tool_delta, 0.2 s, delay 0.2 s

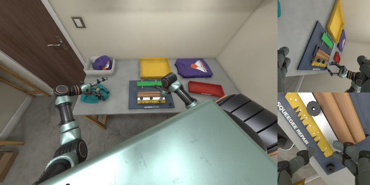R 185 669 367, 0 100 0, 44 0 90, 34, tips 0 -26 146, 12 25 146, -12 24 146. L -256 545 390, 70 50 51, 41 -86 30, 126, tips 0 75 145, 12 -74 147, -12 -74 147. Base. Camera 1554, 0 85 53, 100 0 0

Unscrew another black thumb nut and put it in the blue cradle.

R537492497500500604499t500501499i500500500m500500500 L500500500500500500500 B500500500
